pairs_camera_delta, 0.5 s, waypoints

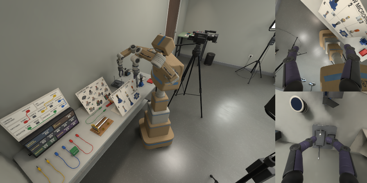R -237 -231 1885, 1 78 63, -38 58 -72, 24, tips 0 -21 146, 0 20 147. L -19 -95 1266, 0 78 63, -20 -61 76, 126, tips 0 75 146, 0 -74 147. Base. Camera 2033, 0 -78 -63

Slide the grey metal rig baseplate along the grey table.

R: position x=-4 y=+85 z=+75 rotation rx=-0.1 ry=+1.2 rz=+1.6 grip=+1 thumb thumb_x=+0 thumb_y=+0 thumb_z=+0 index index_x=+0 index_y=+0 index_z=+0 | L: position x=+0 y=+0 z=+0 rotation rx=+0.0 ry=+0.0 rz=+0.0 | base forward=+0 left=+0 turn_left=+0.0
